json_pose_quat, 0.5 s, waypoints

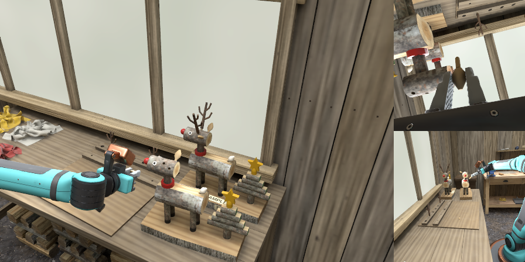R 443 -343 269, 90 18 -39, -18 98 4, 20. Base. Camera -168 -979 930, 73 47 -50, 55 -84 1
{"arm": {"position": [0.443, -0.343, 0.269], "rotation": [0.549, -0.065, 0.831, 0.066], "gripper": 0.020}, "base": [0.000, 0.000, 0.000]}

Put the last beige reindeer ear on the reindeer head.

{"arm": {"position": [0.466, -0.446, 0.311], "rotation": [0.669, -0.069, 0.737, 0.064], "gripper": 0.000}}
